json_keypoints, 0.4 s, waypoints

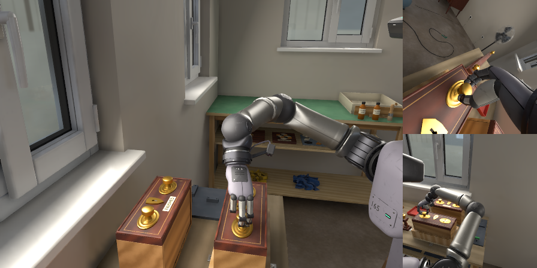R 496 23 200, 0 -1 -100, 17 99 -1, 24, tips 13 21 104, 20 57 105, 5 58 105, -9 35 48. Base. Camera 676 578 603, -14 -93 -34, -99 15 0
{"arm": {"points": [495.8, 24.7, 319.9, 492.3, 1.2, 200.2, 499.6, 44.6, 199.6], "thumb": [12.7, 20.9, 104.4], "index": [20.2, 57.5, 105.0], "middle": [5.1, 57.7, 104.8], "ring": [-8.7, 35.3, 47.9]}, "base": [0.0, 0.0, 0.000]}

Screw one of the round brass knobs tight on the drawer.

{"arm": {"points": [496.2, 23.6, 320.4, 483.2, 17.7, 200.4, 508.5, 29.7, 200.3], "thumb": [15.1, 40.5, 98.5], "index": [18.2, 46.9, 102.6], "middle": [4.6, 47.2, 101.4], "ring": [-8.7, 36.0, 47.2]}, "base": [0.1, -0.2, 0.000]}
